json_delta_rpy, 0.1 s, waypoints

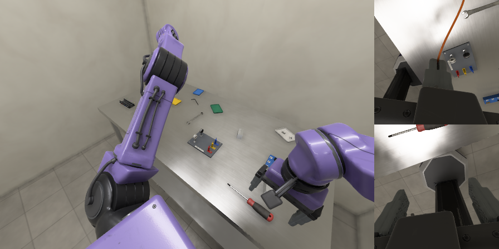R 358 25 268, 0 0 -100, 0 -100 0, 94. L 468 622 327, -1 -3 -100, 91 -42 0, 2. Base. Camera 103 65 653, 48 57 -67, 77 -64 0

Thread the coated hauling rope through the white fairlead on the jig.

{"right": {"position": {"x": 0.3, "y": -1.9, "z": -0.1}, "rotation": {"roll": 0.1, "pitch": 0.0, "yaw": 0.0}}, "left": {"position": {"x": 1.3, "y": -1.7, "z": 0.4}, "rotation": {"roll": 0.3, "pitch": 0.3, "yaw": 0.0}, "grip": 0.00}}
